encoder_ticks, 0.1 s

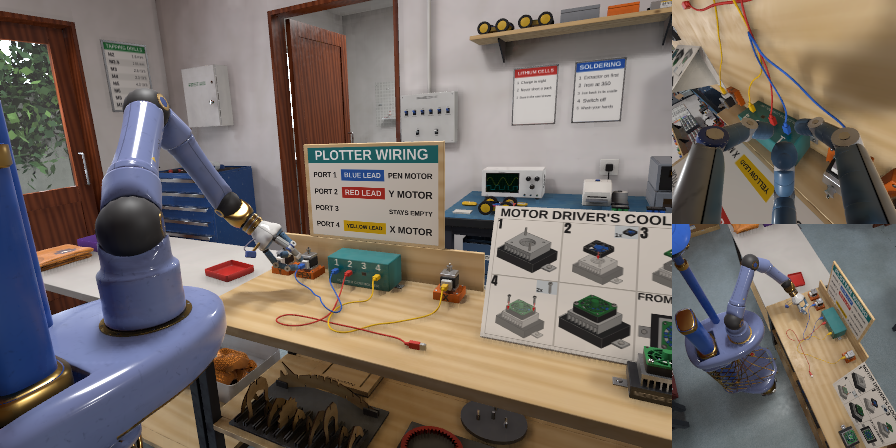R joints -46 46 -28 111 -51 37 11, 544 5 103, 34 -66 -67, 60 70 -39, 27, tips 0 -22 140, 20 11 147, 18 -10 95. Torso joints 578. Base. Camera -378 -693 485, 83 51 -24, 51 -86 -6
1528,2575,1728,3306,1465,2470,2177,27,0,-22,140,20,11,147,18,-10,95,578,0,0,2048

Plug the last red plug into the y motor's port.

1583,2509,1684,3400,1463,2343,2236,27,0,-22,140,20,12,146,18,-10,95,578,0,0,2048
